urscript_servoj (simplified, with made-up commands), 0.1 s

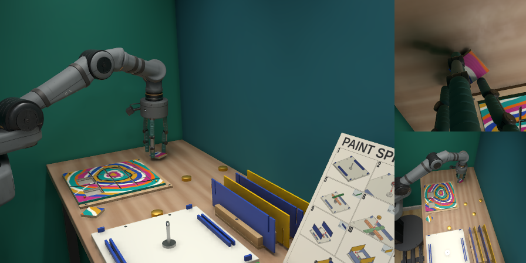R joints -26 7 59 53 -18 82 -35, 658 248 28, -4 8 -100, 47 -88 -9, 57. Torso joints 683. Base. Camera 138 -1195 522, 42 87 -27, 89 -45 -5
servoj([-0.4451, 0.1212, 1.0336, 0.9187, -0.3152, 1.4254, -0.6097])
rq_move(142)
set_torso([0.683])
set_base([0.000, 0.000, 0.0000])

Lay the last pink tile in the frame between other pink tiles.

servoj([-0.4780, 0.1665, 0.9378, 1.0557, -0.2906, 1.3651, -0.5113])
rq_move(147)
